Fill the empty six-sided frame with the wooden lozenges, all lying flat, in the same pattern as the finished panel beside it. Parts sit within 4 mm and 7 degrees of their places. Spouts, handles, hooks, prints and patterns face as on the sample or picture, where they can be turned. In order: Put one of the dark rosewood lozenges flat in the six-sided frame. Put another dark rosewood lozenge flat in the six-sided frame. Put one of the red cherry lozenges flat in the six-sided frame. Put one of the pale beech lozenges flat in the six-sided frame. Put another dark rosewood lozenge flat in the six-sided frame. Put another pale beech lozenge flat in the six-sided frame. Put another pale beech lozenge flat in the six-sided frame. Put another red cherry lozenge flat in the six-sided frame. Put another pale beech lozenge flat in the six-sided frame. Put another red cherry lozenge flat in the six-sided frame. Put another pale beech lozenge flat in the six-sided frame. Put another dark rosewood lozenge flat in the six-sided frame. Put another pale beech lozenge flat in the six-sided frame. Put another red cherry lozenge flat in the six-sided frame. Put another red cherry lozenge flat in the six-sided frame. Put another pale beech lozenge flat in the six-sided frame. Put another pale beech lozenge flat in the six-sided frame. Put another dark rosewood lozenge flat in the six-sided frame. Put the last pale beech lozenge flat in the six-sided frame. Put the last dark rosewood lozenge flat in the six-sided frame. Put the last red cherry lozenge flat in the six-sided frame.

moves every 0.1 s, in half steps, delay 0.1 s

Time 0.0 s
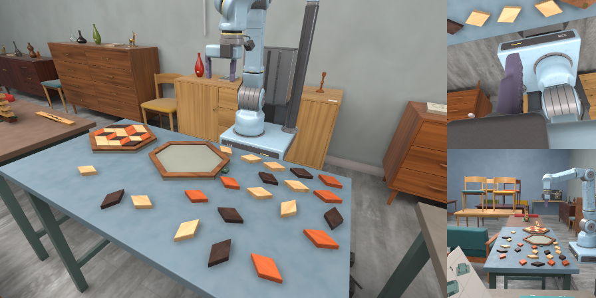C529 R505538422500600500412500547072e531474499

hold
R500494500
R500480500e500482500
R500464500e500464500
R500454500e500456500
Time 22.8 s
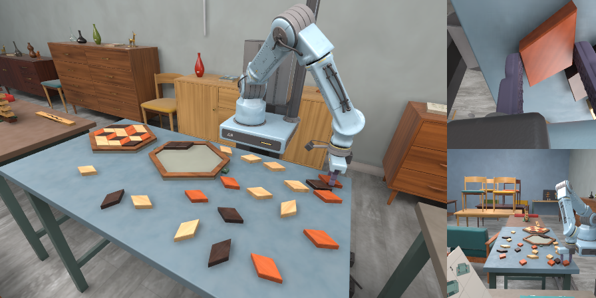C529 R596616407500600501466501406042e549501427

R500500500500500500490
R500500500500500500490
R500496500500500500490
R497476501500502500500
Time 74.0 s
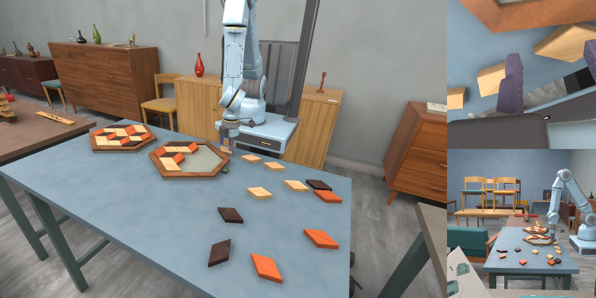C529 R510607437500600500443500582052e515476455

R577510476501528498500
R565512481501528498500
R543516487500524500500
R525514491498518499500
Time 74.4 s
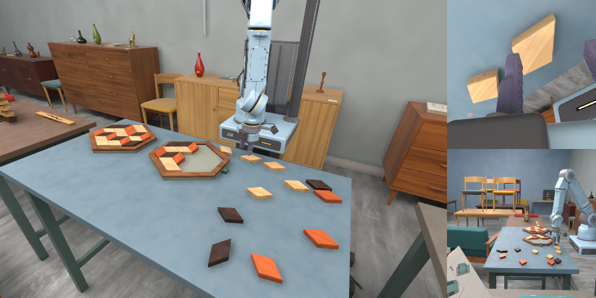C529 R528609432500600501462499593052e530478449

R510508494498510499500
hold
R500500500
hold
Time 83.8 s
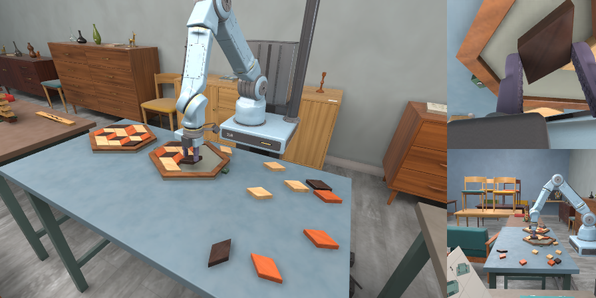C529 R475606416500600500420500560041e491486456

R487508527500476500500
R493506512
R498502504500496500500
hold
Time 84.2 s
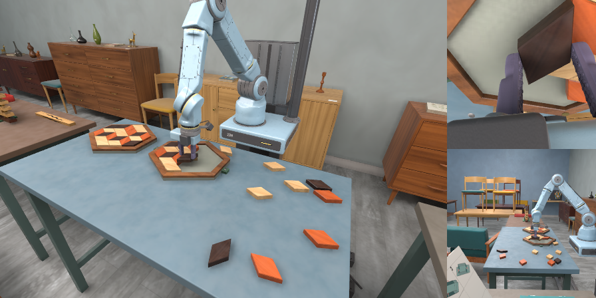C529 R473607421500600500412500548041e487486460

hold
R500510500
R500518500
R499520502502500501500
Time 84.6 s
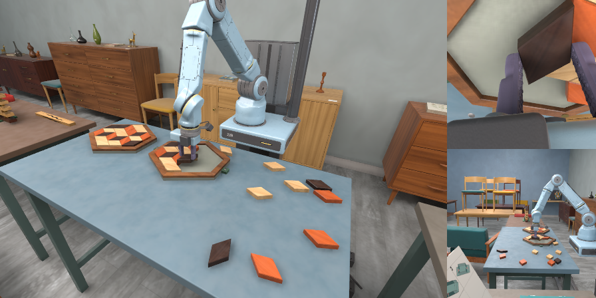C529 R473609421500600500412500547041e487486459

R498516504502500501510
R498510504500500500505
hold
hold
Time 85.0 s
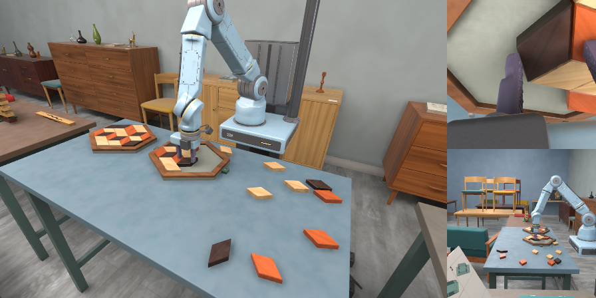C529 R472612421500600501412500547048e486488457

hold
hold
R504492497500496500500e498494508
R510482494500488500505e501490510
R526482487500476500500e511488504
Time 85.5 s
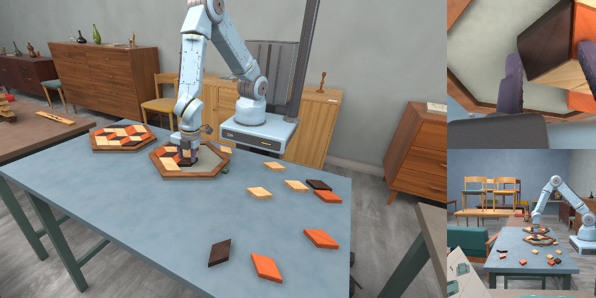C529 R473611421500600501411500546047e486488458

R546486475500466500500e520492493
R566492463500462500500e528496481
R579494456500462500500
R584498455500462500500
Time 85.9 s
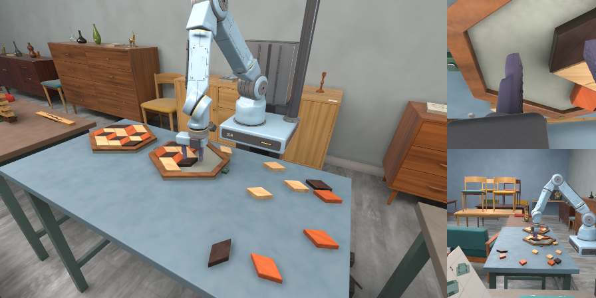C529 R482608416500600501403500524052e490486457

R585500453500462500500
R587500454500464500500
R587500454500464500500
R587500454500462500500
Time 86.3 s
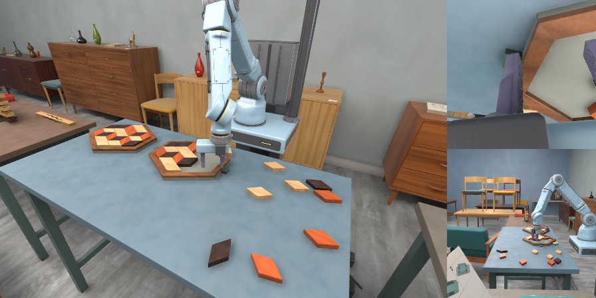C529 R501608406500600501400500496052e499487449

R588502452500462500500
R587502454498462499500
R580504457498464499500
R570510463500464500500
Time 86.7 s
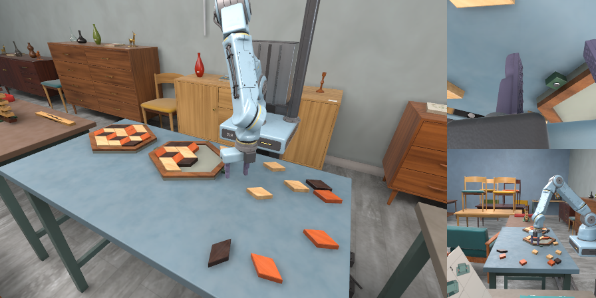C529 R520608395500600500406500467052e508490441

R558514468500464500500
R542516477500468500500
R523514487500476500500
R510508494500488500500
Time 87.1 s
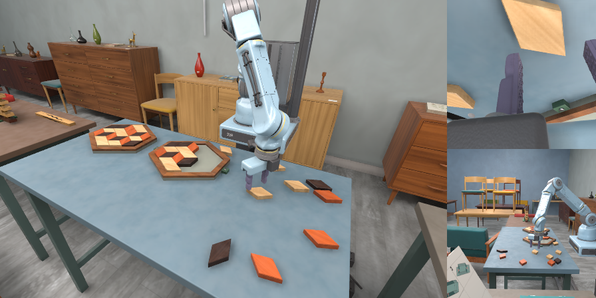C529 R533611389500600501418500443052e513495435

hold
hold
hold
R500516500
